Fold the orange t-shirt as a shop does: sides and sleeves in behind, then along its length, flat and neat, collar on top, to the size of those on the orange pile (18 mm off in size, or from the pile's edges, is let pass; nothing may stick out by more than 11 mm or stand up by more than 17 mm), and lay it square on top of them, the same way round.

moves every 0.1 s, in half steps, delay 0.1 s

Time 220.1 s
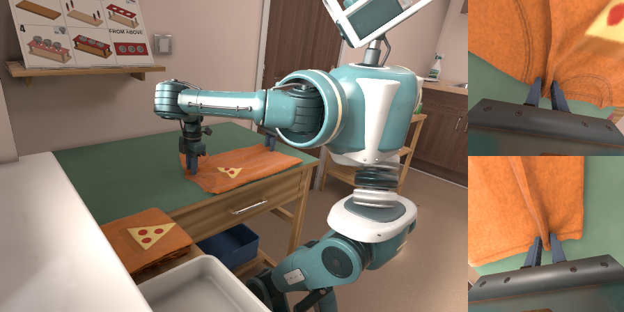C523 R550630574500600501436499576018e618545572 L469631503500600500564500423020e466546434

R502508500498500500491 L500508498500500500490
R502506500500500500495 L498508500500500500491
R500508500500500500495 L498508500498500500495
hold
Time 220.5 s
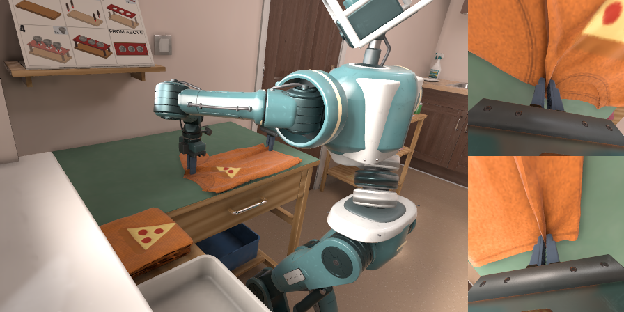C523 R550630574499600500436499576004e618545572 L469630503500600501564501423005e466546434

hold
hold
R502508500500500498490
hold
hold
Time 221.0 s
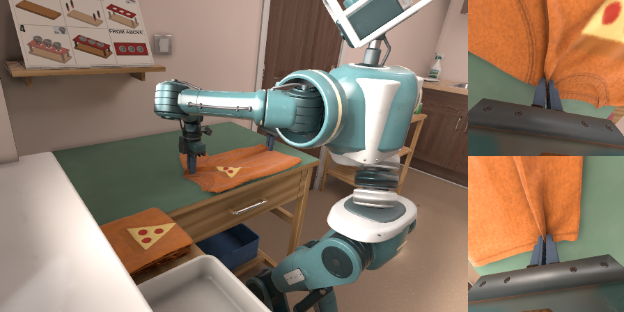C523 R550630574500600500436500576004e618545572 L469630503500600500564500423005e466546434

hold
L500506498
hold
L500508498
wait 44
R502502500 L500502498
R502494500 L500496498
R502482498 L500484498
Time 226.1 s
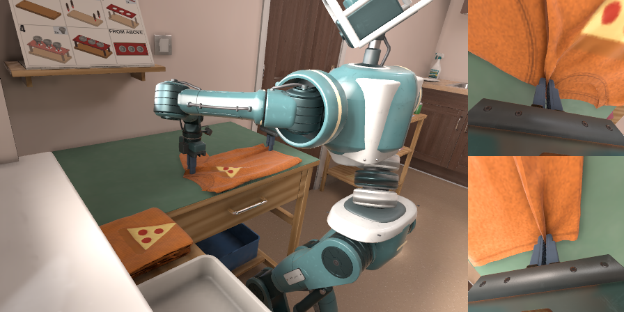C523 R550630574500600500435500576004e618545572 L469630503500600500564500423005e466546434

R505470497 L500470498
R507460495 L501460496
R508454493 L503454495
R508448490498500500500 L504448493
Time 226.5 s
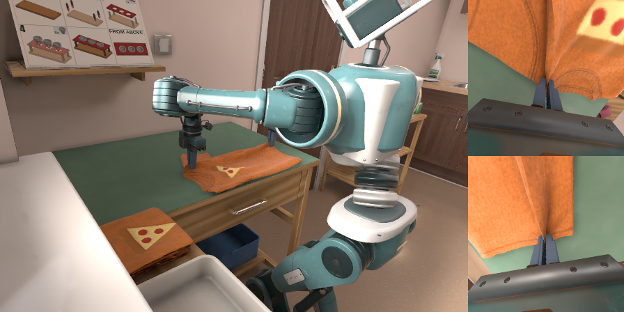C523 R551623573500600500436500576004e620543573 L470624502500600500564500423005e465544433

R508446490 L506448491
R510446492e516470499 L506446493
R510446490e515470499 L506444491
R510442490e517468497 L506442491
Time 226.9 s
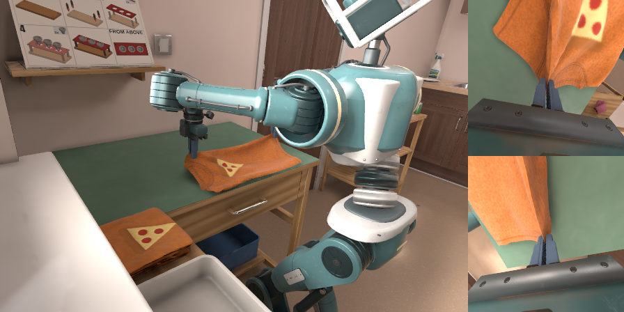C523 R553611571500600500436500577004e624537573 L471612501500600500564500423005e465539429

R511440488 L508442490
R513438486 L509438488e503470486
R513434486 L511434486
R514430484 L514432484
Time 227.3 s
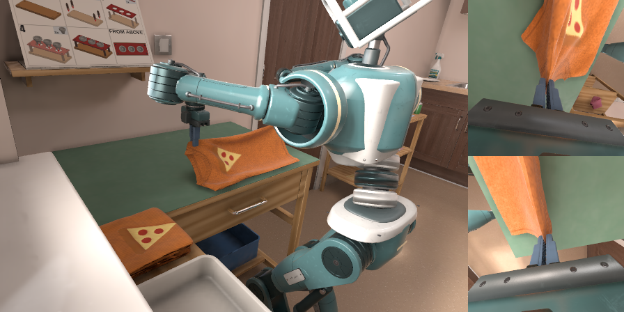C523 R555598568500600500436500577004e628531572 L472599499500600500564500423005e465534425

R516428483 L512430482
R516426483 L514428481
R516428481e516466491 L517426479
R516430481 L517428479
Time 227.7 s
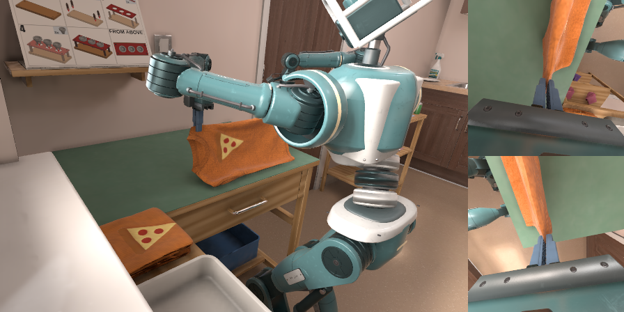C523 R558583565500600500436500577004e632525571 L475584495500600500564500423005e466529421

R517430479 L515430477
R519432479 L517432477
R519434479 L517434477e509472486
R519436479500500500500 L517436477
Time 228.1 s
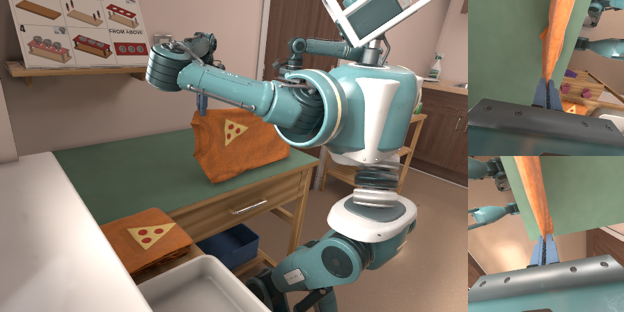C523 R562568560500600500436500577004e636519569 L479569490500600500564500423005e467524417

R519436479502500502500e517472487 L517438477502500502500
R521436478503500503500e517470485 L519436478503500503500
R522434476503500503500e516472485 L520434476503500503500
R522434476e513474486 L520434476502500502500
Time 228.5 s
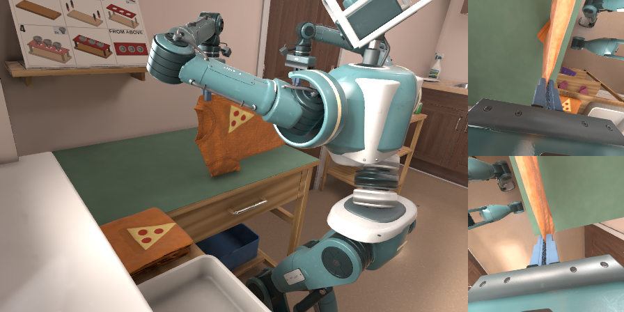C523 R566554556498600502436497577004e639513567 L483555485499600502564502423005e469519414

R522438476504500501500 L522438476502500502500
R522442474503500503500 L522442474503500503500
R522448474503500503500 L522448474503500503500
R522456474503500503500 L522458474503500503500
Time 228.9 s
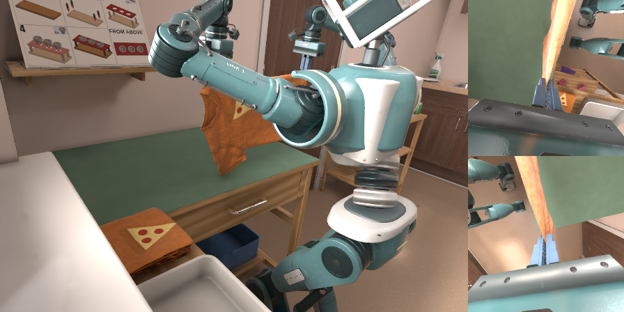C523 R571541550496600504436494577004e642508564 L487542480497600504564505423005e471515411

R522468474 L522468474
R522480474502500502500 L520478474503500503500
R522488474503500503500 L520488474
R524492474503500503500e521492490 L520494474503500503500
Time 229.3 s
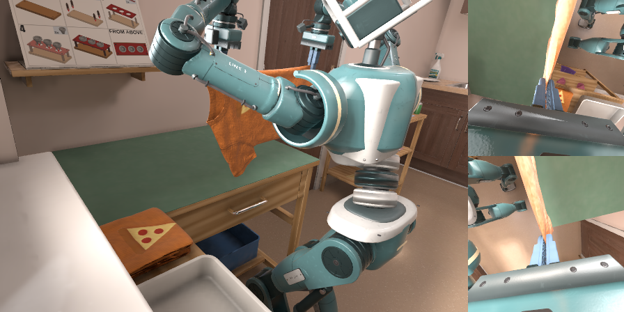C523 R575535545494600506436491576004e645506562 L492536475495600507564509424005e472513407

R522496474503500503500e521492490 L522496472503500503500
R522496474 L522496472503500503500
R522496474502500502500 L522498474502500502500
R524498474503500503500 L522498474502500502500
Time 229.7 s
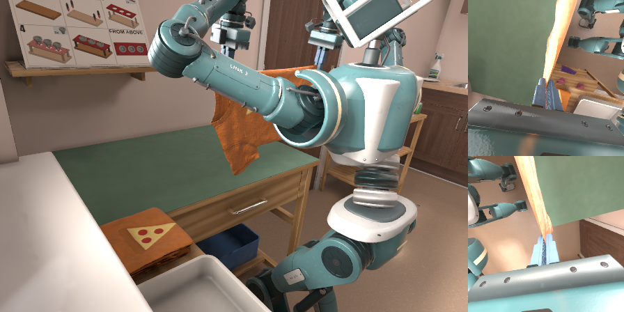C523 R580534539492599509436488576004e650505560 L496535469493599509564512424005e473514403

R524498474 L522498472503500503500
R520498476502500502500 L520498476
R517498479502500500500 L514498481502500502500e508496481
R511500486502500500500 L511500486e505498485
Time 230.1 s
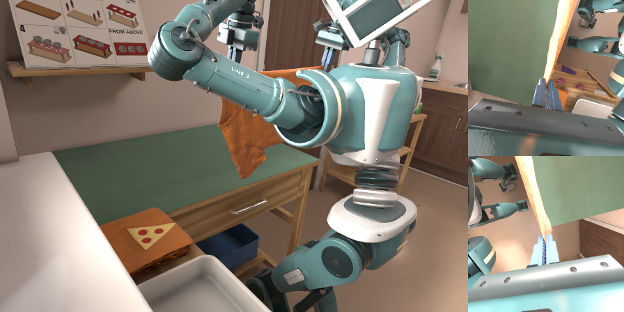C523 R585534534490599511436486576004e653505559 L501535464491599511564514424005e474514399

R508500490 L508500490
R505500495 L503500495
hold
L500500498
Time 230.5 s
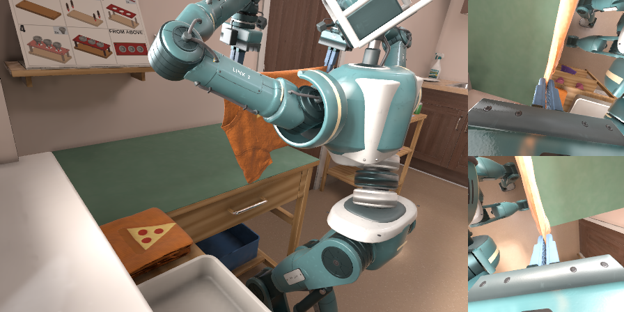C523 R586534532490599511436485576004e654504558 L502535462490599511564515424005e475514397

hold
R500500500502500500500 L500500500
hold
hold
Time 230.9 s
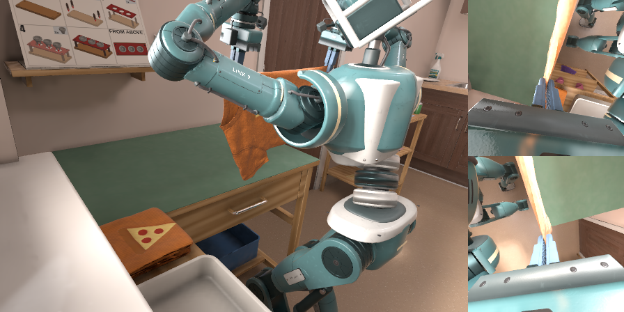C523 R586534532490599512436485576004e654504558 L502535462490599511564515424005e475514397

hold
L500500500502500500500
hold
hold
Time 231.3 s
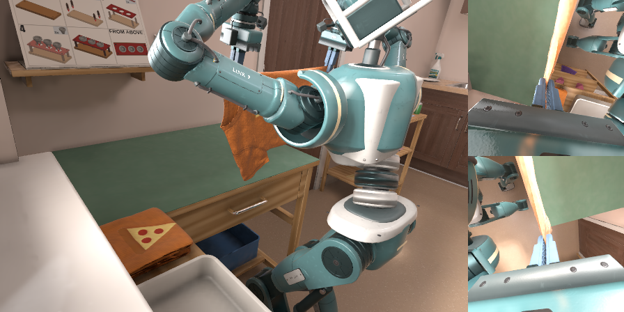C523 R586534532490599512436485576004e654504558 L502535462490599512564515424005e475514397

hold
R500508500498500500500 L500506500498500500500
R500516500 L500516500497500497500
R500526502497500497500 L500526500495500497500
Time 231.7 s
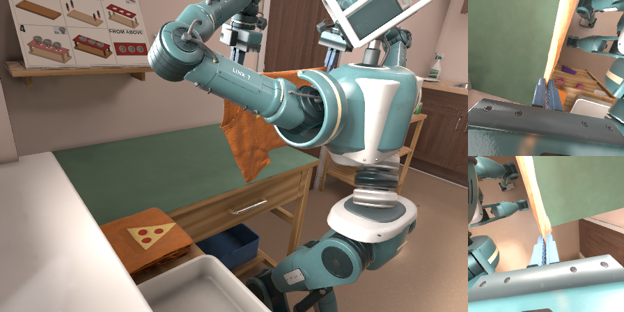C523 R586535532490599511436485576004e654505558 L502536462491599511564515424005e475514397

R500534502495500495500e501508504 L500534500495500495500
R500544500493500494500 L500544502493500494500
R498552500491500494500 L500552502491500494500
R500556500491500492500 L500556502491500492500
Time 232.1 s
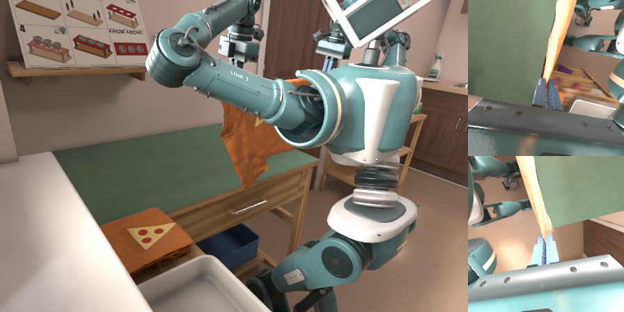C523 R586543532494600507436491576004e654507560 L502544462494600507564509424005e474517397

R500556502491500492500 L498556500491500492500
R500556500491500492500 L498554500491500492500
R498556500491500492500 L500554500491500492500
R498554502491500492500e494516509 L500554502493500494500e496514499
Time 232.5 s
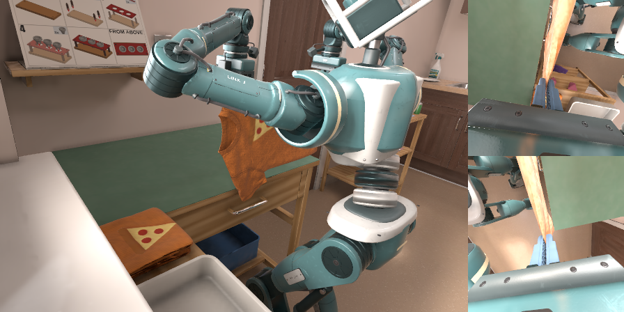C523 R586555532500600501436499576004e653512563 L502556462500600500564500423005e472522397

R498554502491500494500 L500554502491500494500e496512501
R500548500493500494500 L500546502493500494500e495512503
R500540500495500495500 L500540500493500494500e495512503
R500528500495500495500 L500530500
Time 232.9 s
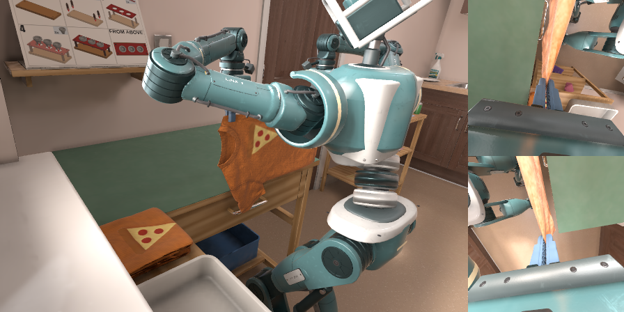C523 R586566532504600495436507576004e652516565 L502566462505600494564493424005e471525397

R500520500 L500520500497500497500
R500510500 L500508500
L500502500
R500500500498500500500
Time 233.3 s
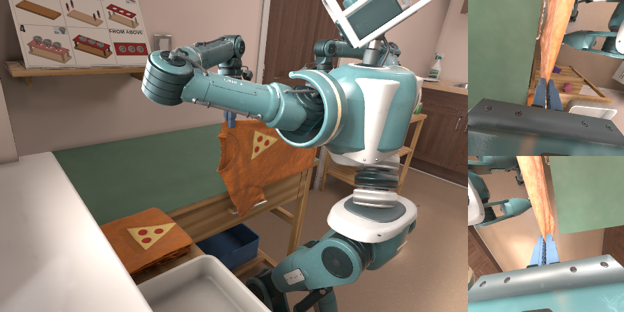C523 R586569532506600493436509576004e651518566 L502570462506599492564490424005e470526398

hold
hold
L500500500
B503500500
B513500500
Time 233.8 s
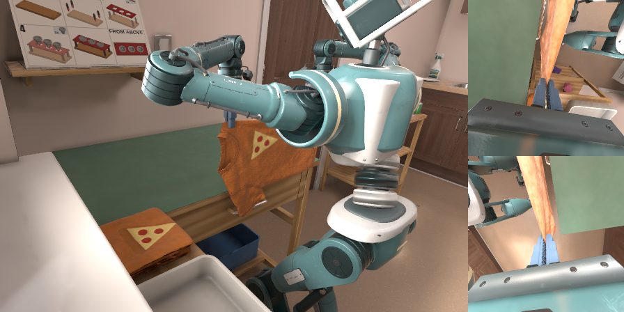C523 R586570532506599492436510576004e651518566 L502570462506599492564490424005e470526398

B526500500
B534500500
B531500500
B517500500
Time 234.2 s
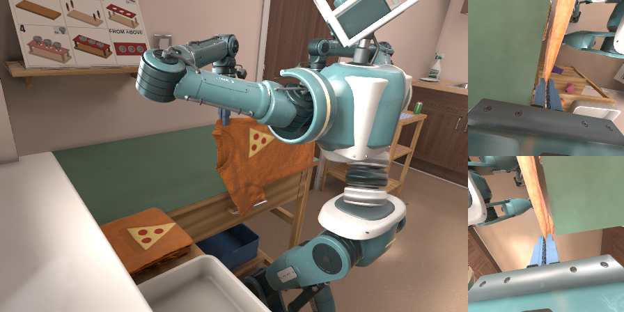C523 R580570539506600492436510576004e645518573 L497570469506600492564490424005e465526405

hold
hold
hold
hold
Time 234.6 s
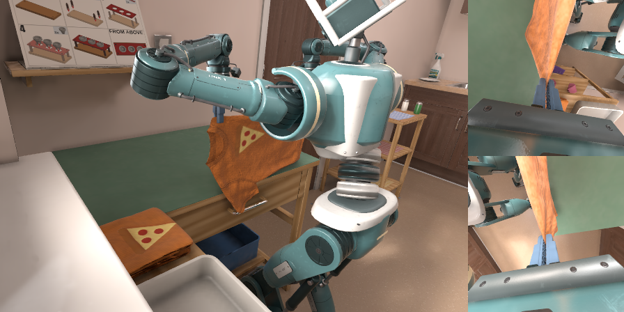C523 R577569542506600492436510576004e642518576 L494570472506600492564490424005e462526408

hold
hold
hold
hold
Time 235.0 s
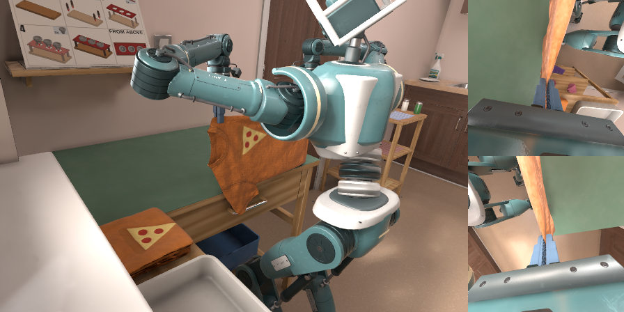C523 R577569542506600492436510576004e642518576 L494570472506599492564490424005e462526408

hold
hold
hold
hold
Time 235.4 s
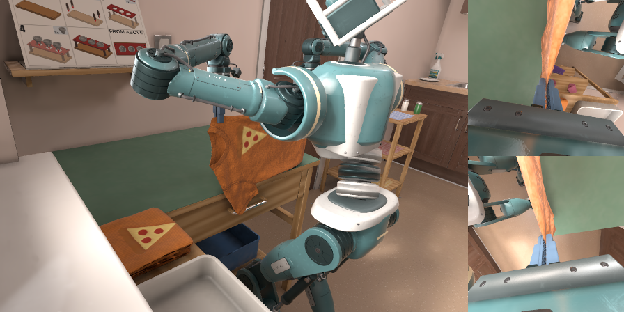C523 R577569543506600492436510576004e642518576 L494570472506599492564490424005e462526408

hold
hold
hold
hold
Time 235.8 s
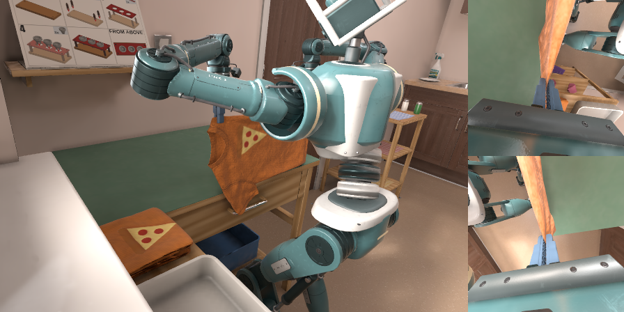C523 R577569543506600492436510576004e642518576 L494570472506599492564490424005e462526408

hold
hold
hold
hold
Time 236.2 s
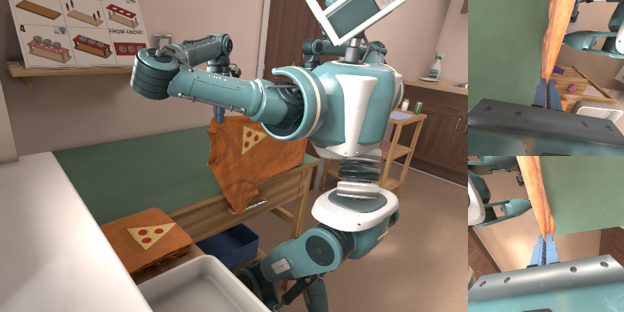C523 R577569543506600492436510576004e642518576 L494570472506599492564490424005e462526408

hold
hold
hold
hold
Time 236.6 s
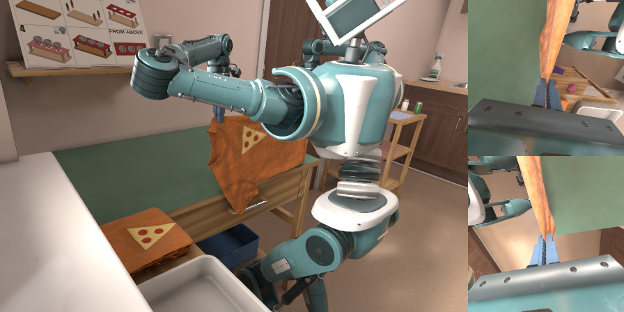C523 R577569543506600492436510576004e642518576 L494570472506599492564490424005e462526408

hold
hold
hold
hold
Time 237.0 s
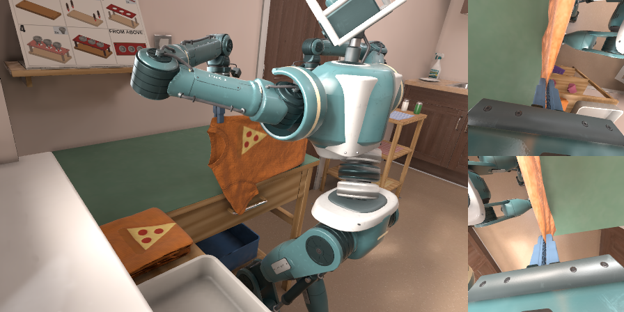C523 R577569543506600492436510576004e642518576 L494570472506599492564490424005e462526408

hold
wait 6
R498502502498500498500 L498502502498500500500
R497504505497500497500 L495504505497500497500
R494506509495500497500 L492508509495500495500
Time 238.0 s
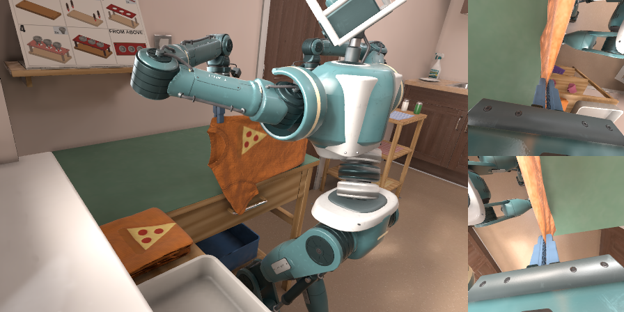C523 R577570543507599492436510576004e642518576 L494570472507599492564490424005e462526408

R491510512495500495500 L491510512495500495500
R489514514493500492500 L488512516493500494500
R486514517491500492500 L486514517491500492500
R484516519490500492500 L484516519490500492500
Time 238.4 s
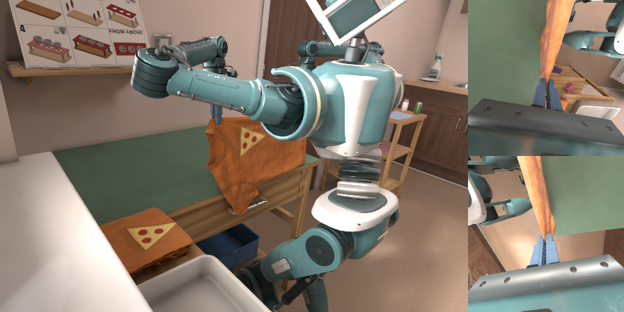C523 R575572545510599488436516575004e640519577 L492572475510599488564484424005e461527412

R484518519490500492500 L484518519490500492500
R484520519490500492500 L484520519490500492500
R483520521491500492500 L483520521491500492500
R483522521491500494500 L483522521491500494500
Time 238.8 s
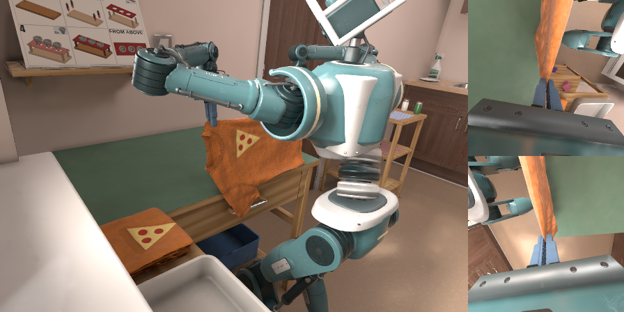C523 R572575549517597480438526574004e635521579 L488576479517597480562474426004e459527418

R483522521491502494500 L483522521493500494500
R483524523493502494500 L481524522493500494500
R481526522495500495500 L481524522495500495500
R481528522495500495500e472508504 L481526522495500495500
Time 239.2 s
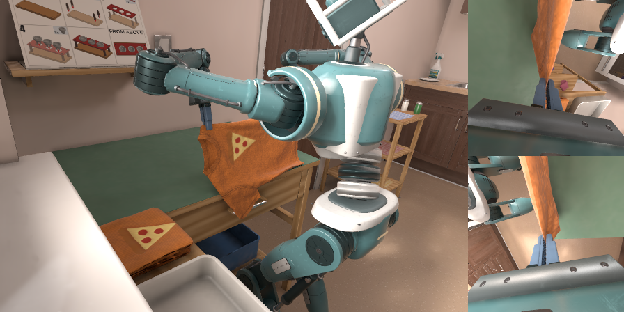C523 R568580554521594474439533572004e630524581 L485581483521594475561467428004e458528424

R480528524495500495500e471508504 L480528524495500495500
R480530524495500495500e472510504 L480530524495500495500
R478530524495500497500 L478532524495500497500
R478530524495500497500 L478530524495500497500
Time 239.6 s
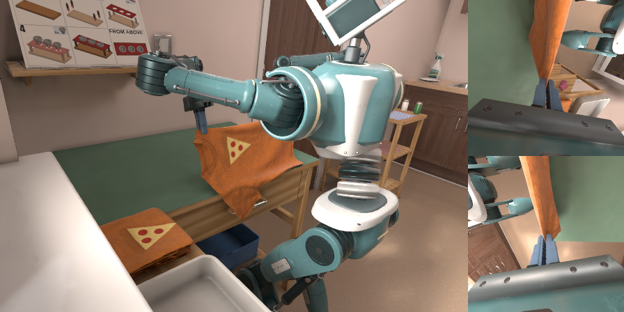C523 R564586559525592471441538571004e624526582 L480587488525592471559462429004e457530430

R478532524495500495500 L478530526495500495500e500506537
R478532524495500495500 L480532526495500495500
R478532524495500495500 L480532524495500497500
R480530524495500497500 L480530524495500497500
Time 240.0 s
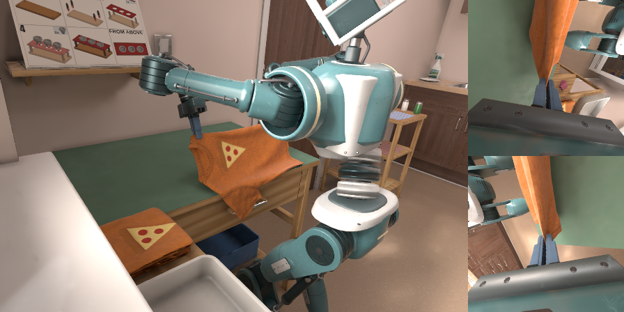C523 R559593564528590467442543569004e618530582 L476594494528590467558457431004e457532438

R480530524495500497500 L478528524495500495500
R480530524497500497500 L480528524
R479530522 L481528522
R481528522 L481528522500500500500
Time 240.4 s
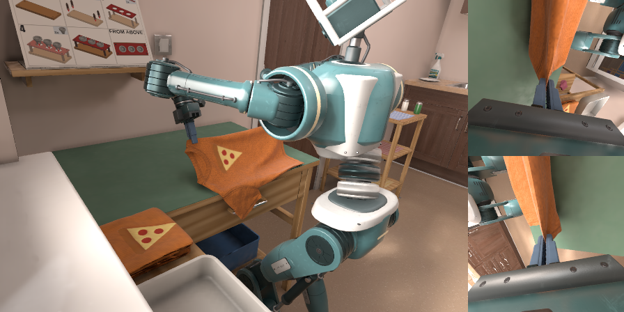C523 R555599569530588464443547568004e611535582 L471600499531588464557453433004e458536445

R481528522500500500500 L481528522
R481528522e470512496 L480528524
R481528522498500500500e471510494 L480528524498500500500
R481528522 L481528522
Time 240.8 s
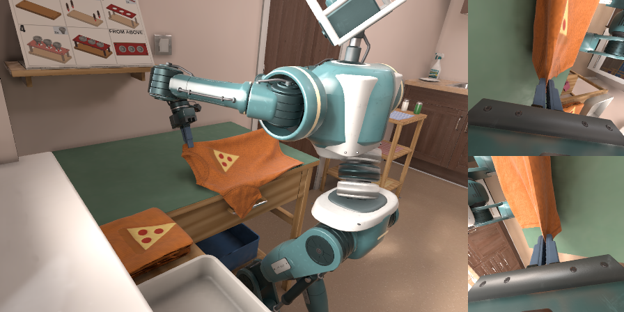C523 R551605574531588464443548567004e605538582 L467606504531588464557452433004e459539451

R481528522 L481528522e510512531
R479526522 L481526522e509512533
R481528522500500498500 L481528522500500500500e511514535
R481530522 L483530523
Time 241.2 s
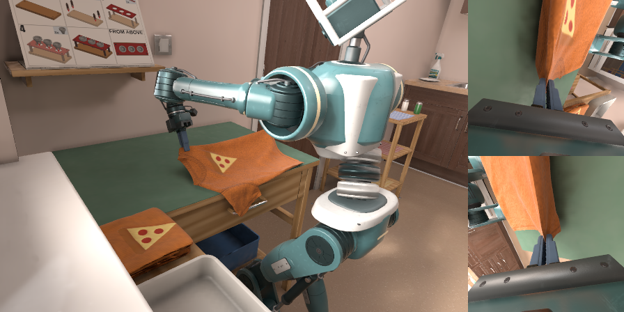C523 R547611579531588463444548567004e599541580 L463612508531587463556451433004e461542459

R481528522 L483528523
R481526521498500500500 L481526522500500500500
R481528521 L481526522
R481528522 L483526523498500498500
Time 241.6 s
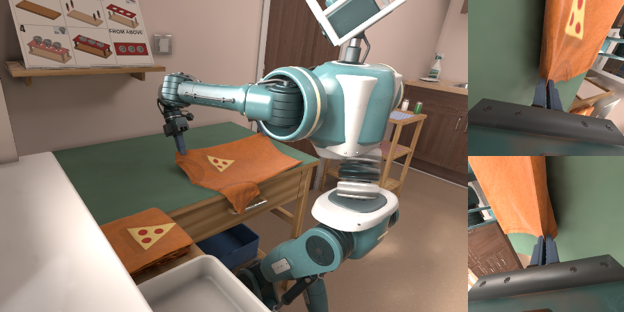C523 R543617584532587462444549567004e591547577 L459618513531587462556451433004e464547466

R481526522 L483526523
R484524519 L484524519
R487520514 L486520516
R492514510 L491514512
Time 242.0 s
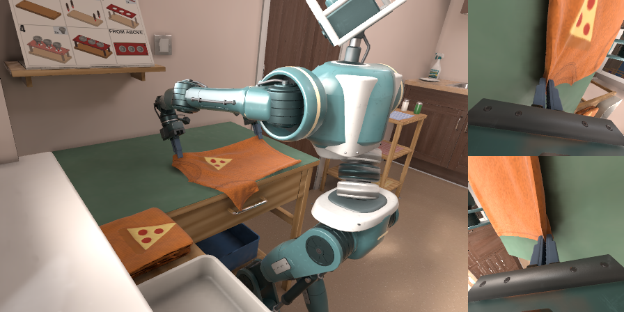C523 R539623588532587462444550566004e583553573 L455624518532586462556450434004e470553475

R494510507 L494510509
R497506503
hold
hold
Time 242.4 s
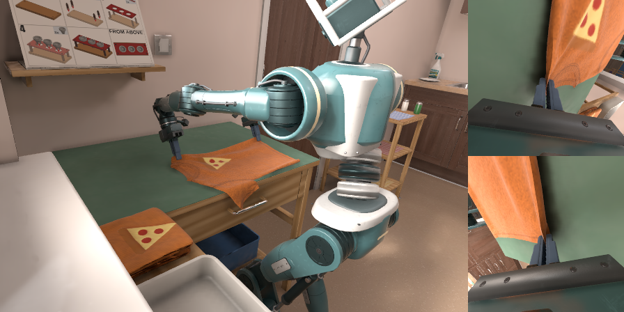C523 R537625590532587462444550566004e579556570 L454626520532587462555450434004e473556479

R500500500498500500500
hold
hold
hold
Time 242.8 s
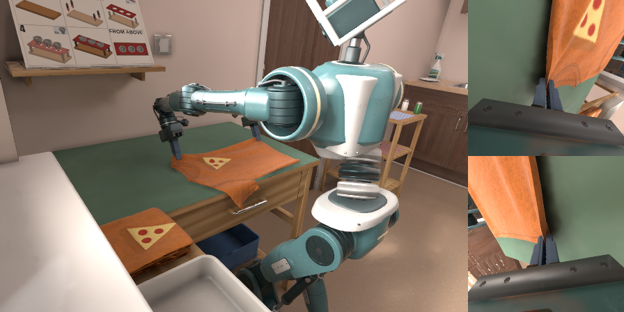C523 R537625590532587461444550566004e578556569 L454626520532587462556450434004e473556479

hold
R500500500500500500518 L500500500500500500518
hold
hold
hold
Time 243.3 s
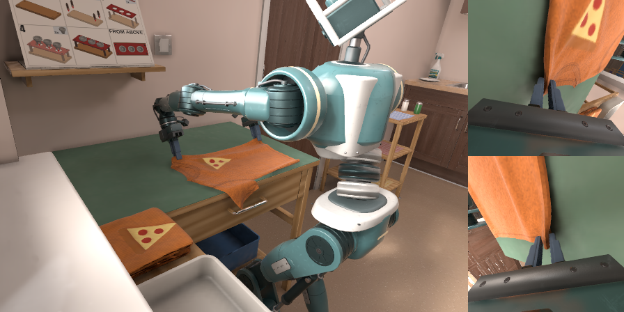C523 R537625590532587461444550566020e578556569 L454626520532587462556450434015e473556479

hold
hold
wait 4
R497498503502500500500 L497500503
R494496507 L494498507502500500500
